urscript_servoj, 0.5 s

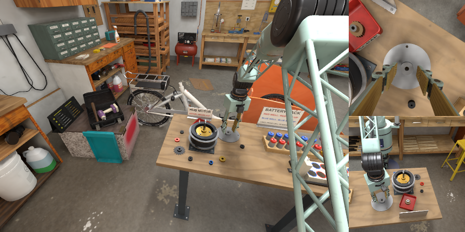R joints -12 51 85 0 44 -19, 901 185 48, 0 0 -100, 52 -86 0, 58. Torso joints 148. Base. Camera 62 241 732, 74 29 -60, 36 -93 0
servoj([-0.2094, 0.8842, 1.4874, -0.0010, 0.7736, -0.3350])
rq_move(171)
set_torso([0.148])
set_base([0.000, 0.000, 0.0000])

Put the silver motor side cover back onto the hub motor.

servoj([-0.2093, 0.9010, 1.4942, -0.0011, 0.7476, -0.3341])
set_base([0.000, 0.000, 0.0002])
